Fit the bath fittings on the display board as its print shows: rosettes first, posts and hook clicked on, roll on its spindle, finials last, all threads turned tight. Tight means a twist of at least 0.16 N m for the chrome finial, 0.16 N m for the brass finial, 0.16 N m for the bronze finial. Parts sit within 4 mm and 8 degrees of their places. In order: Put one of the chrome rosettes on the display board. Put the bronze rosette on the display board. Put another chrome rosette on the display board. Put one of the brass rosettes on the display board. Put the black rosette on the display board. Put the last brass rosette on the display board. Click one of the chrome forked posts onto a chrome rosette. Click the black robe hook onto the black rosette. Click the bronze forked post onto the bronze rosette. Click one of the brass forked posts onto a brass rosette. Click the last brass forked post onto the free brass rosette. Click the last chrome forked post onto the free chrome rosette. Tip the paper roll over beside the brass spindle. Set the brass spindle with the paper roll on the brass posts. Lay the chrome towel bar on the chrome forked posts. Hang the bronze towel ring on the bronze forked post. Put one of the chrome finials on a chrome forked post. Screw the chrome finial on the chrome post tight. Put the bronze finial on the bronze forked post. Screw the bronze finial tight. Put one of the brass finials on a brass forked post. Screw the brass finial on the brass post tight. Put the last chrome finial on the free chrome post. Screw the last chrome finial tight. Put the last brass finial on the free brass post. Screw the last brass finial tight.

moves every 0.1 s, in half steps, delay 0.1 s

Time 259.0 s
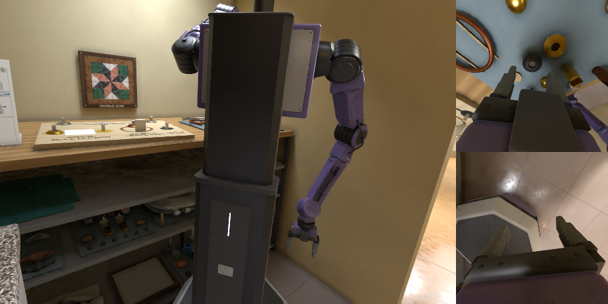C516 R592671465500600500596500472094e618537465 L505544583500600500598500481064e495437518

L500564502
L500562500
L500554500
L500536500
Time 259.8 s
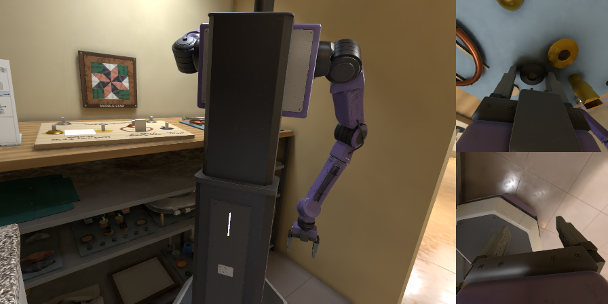C516 R592671465500600500596500472094e618537465 L505557583500600501598500481064e496444523

L500502500500500500460
L500502500500500500490
L500498500500500500490
L500478500500500500490
L500454500
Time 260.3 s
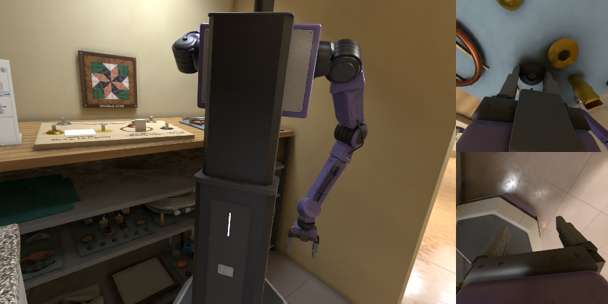C516 R592671465500600500596500472094e618537465 L505557583500600501598500481051e496444523

L500438498
L500436498
L500454498
hold
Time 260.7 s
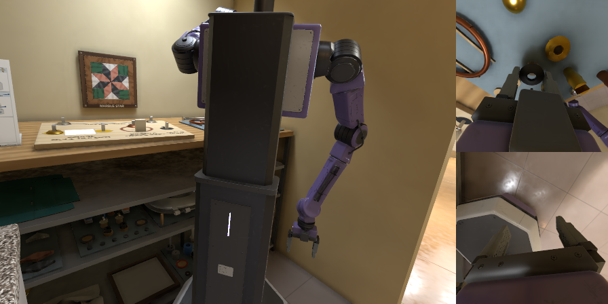C516 R592671465500600500596500472094e618537465 L505548583500600501598500481051e495439520

hold
hold
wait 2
B500500501
B500500509
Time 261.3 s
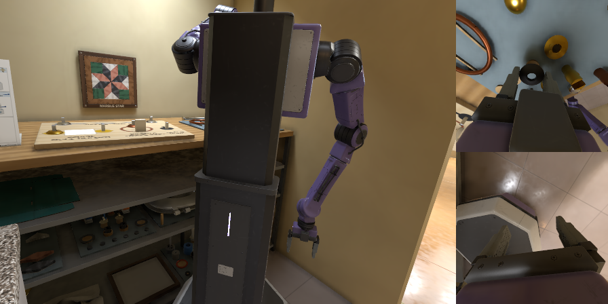C516 R592671465500600500596500472094e618537465 L505546583500600501598500481051e495438519

B500500525
L496502499 B500500544
R498502502 B500500559
B500500567
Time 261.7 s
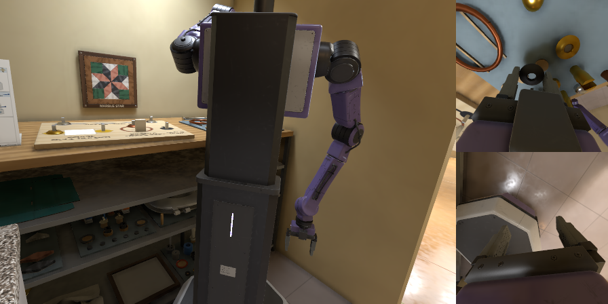C516 R589671471500600500598500480094e614537475 L493546581500600501599500489051e486438516

L496502499 B500500570
B500500567
B500500559
B500500546
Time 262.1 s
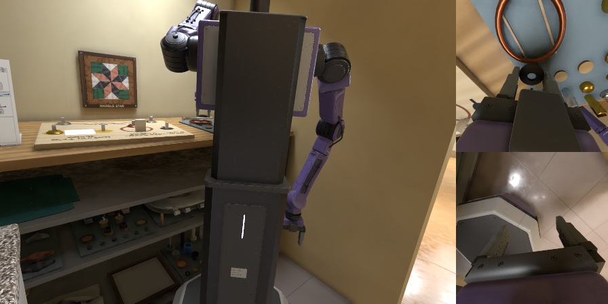C516 R580671484500600500600500500094e605537492 L464546573500600501600500509051e470437508

B500500529
hold
R502502498 L506500503
hold
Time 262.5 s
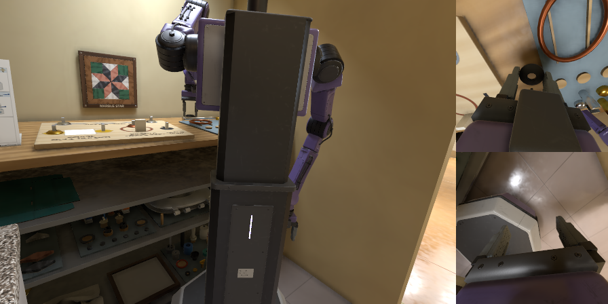C516 R576671488500600500600500507094e601537497 L454546569500600501599499516051e466437505

hold
R500502500
hold
hold
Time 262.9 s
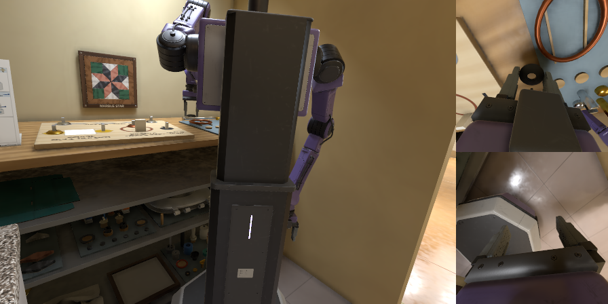C516 R577671488500600500600500507094e602537496 L455546569500600501599500515051e467438505

L500502498
hold
hold
hold
L488498472500492500500
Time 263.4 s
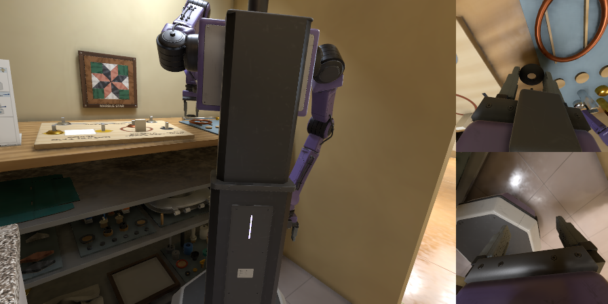C516 R577671488500600500600500507094e602537496 L455546569500600501599500515051e467438505

L474496444500482500500
L459492409500470500500
L448490385500464500500
L442490372500460500500
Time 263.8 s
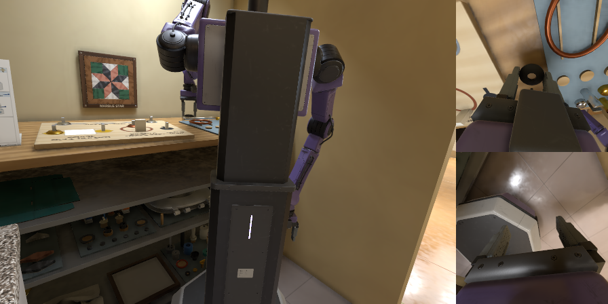C516 R577671488500600500600500507094e602537496 L452545563500600501597500523051e467433502

L440490368498458500500
L440492368498456500500
L440494370498456500500
L445500379498460500500
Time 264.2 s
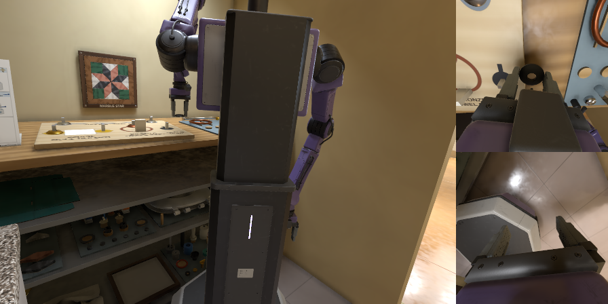C516 R577671488500600500600500507094e602537496 L442543540500600501588499547051e463422490

L453506392498466500500
L467514422498476502500
L479520452
L489520478
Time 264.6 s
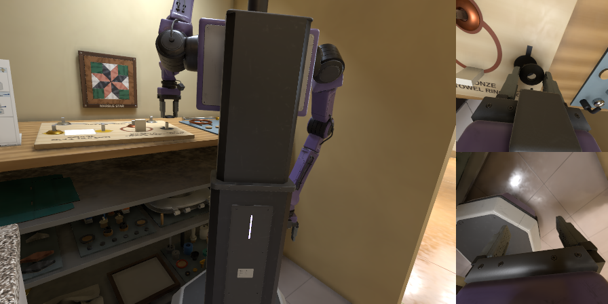C516 R577671488500600500600500507094e602537496 L435544524500600501579500562051e460419486

L497516493
L498510500
L500506500
hold
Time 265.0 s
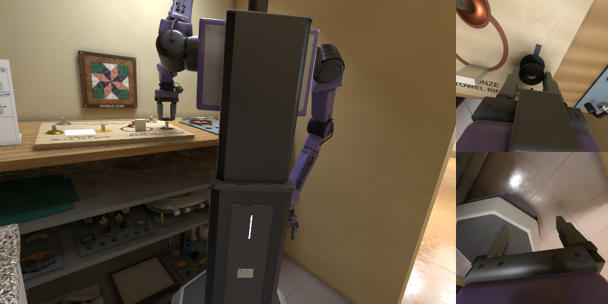C516 R577671488500600500600500507094e602537496 L434546522499600500578501563051e459419487

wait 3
L500504500
L502508500500500498500
L502514500
L502516500
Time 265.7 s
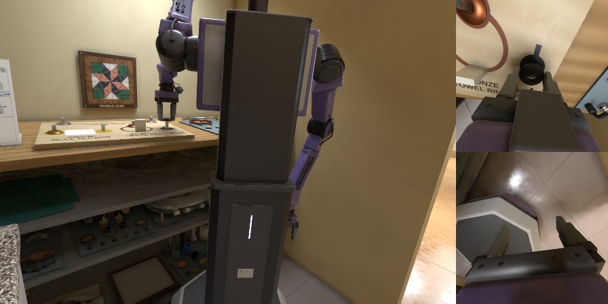C516 R577671488500600500600500507094e602537496 L434547522500600500578500563051e458420488

L500518500
L500518500
L500518500
L500516500
